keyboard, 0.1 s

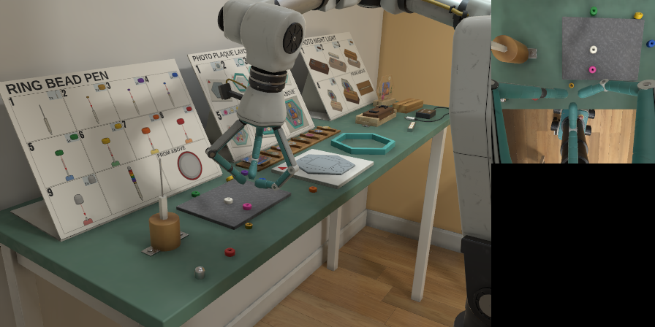R 5 340 794, -14 98 14, 91 7 41, 19, tips 0 -16 166, 14 8 166, -14 8 166. Camera 410, 0 34 94, 100 0 0

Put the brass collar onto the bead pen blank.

> f8 l1 x2 thumb 0 -4 3 index 5 3 3 middle -5 3 3
